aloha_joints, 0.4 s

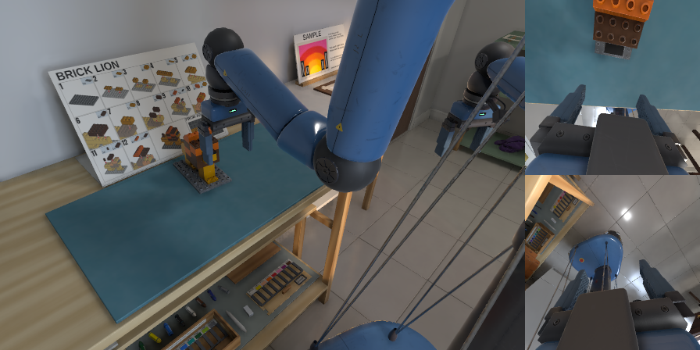R joints 12 -30 132 0 -102 0, 246 -251 105, 0 0 -100, -21 -98 0, 94. L joints 17 0 114 0 -114 -4, 405 313 141, 0 0 -100, 21 -98 0, 94. Torso joints 819. Camera -216 516 539, 74 -34 -58, -41 -91 2
[0.291, -0.008, 1.993, -0.001, -1.986, -0.077, 1.00, 0.207, -0.522, 2.297, -0.004, -1.775, 0.000, 1.00, 0.819]

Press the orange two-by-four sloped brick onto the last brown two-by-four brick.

done
